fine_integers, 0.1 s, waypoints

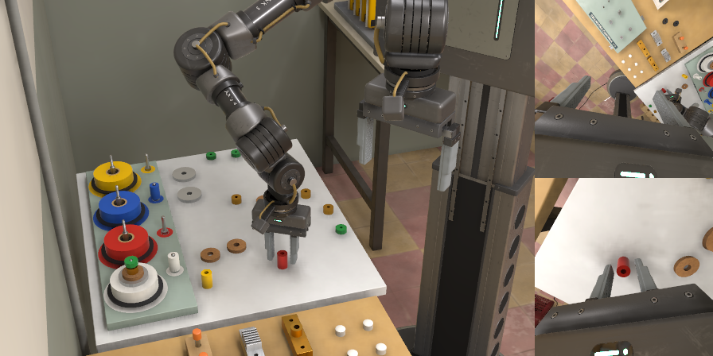R 415 -208 29, 0 0 -100, 35 -94 0, 38. L 603 142 468, 0 0 -100, 0 -100 0, 110. Base. Camera 1431 542 1041, -66 -51 -54, -60 80 -3
41457,-20755,2869,30912,5521,-81,3804,60312,14179,46758,31416,1,-2,11000,0,0,0

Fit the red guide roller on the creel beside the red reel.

41488,-20740,2636,30948,5439,-90,3804,60275,14197,46771,31414,1,1,11000,-7,-1,-3
